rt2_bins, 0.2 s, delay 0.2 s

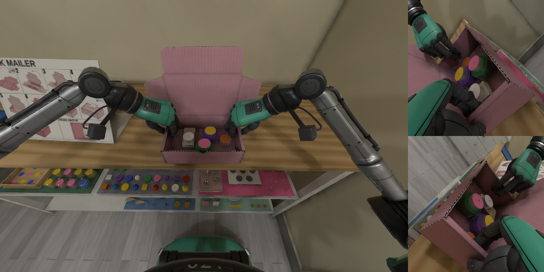R 439 -109 112, 26 0 -97, 1 100 0, 3, tips 14 39 123, 21 57 125, 7 57 124, -10 43 56, -22 42 51. L 441 117 113, 27 -1 -96, 1 100 0, 3, tips 15 -38 124, 25 -56 125, 5 -56 125, -10 -43 56, -22 -42 51. Base. Head 0 41. Camera 139 1 440, 66 0 -75, 0 -100 0

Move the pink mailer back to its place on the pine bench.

0 143 124 120 128 128 128 255 128 128 128 128 128 128 128 128 128 128 128 128 128 128 128 143 124 120 128 128 128 255 128 128 128 128 128 128 128 128 128 128 128 128 128 128 128 128 128 128 128 128
